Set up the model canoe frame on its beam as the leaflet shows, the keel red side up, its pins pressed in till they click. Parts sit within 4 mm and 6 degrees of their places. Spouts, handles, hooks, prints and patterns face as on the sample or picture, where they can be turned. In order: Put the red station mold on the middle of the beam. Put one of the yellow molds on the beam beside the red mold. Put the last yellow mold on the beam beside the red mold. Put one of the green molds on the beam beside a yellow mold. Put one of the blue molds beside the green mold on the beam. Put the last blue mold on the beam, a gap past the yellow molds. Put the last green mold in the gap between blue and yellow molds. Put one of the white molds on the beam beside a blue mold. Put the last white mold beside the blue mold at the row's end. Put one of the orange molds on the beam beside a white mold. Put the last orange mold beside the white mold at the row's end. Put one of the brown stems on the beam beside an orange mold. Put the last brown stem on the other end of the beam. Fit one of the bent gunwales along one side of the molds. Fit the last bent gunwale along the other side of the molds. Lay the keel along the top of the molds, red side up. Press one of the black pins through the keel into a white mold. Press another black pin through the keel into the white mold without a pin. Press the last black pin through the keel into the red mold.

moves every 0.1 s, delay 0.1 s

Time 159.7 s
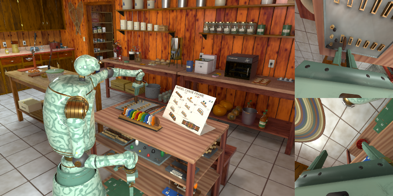C520 R477742513500600501485500599110e405693516 L475672741484598514437500422015e417609707

L499515499
L500510500
L499506500
L500503500
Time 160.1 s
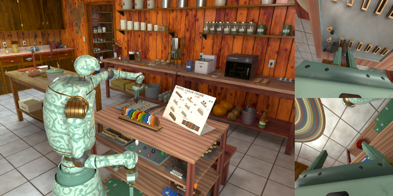C520 R477742513500600501485500599110e405693516 L475679742484598514437501422015e418612707

hold
hold
L499499499500501500485
hold
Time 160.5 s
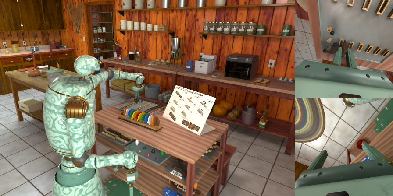C520 R477742513500600501485500599110e405693516 L475680742484598514437501422015e418612707

hold
hold
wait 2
L500490500
L499482499
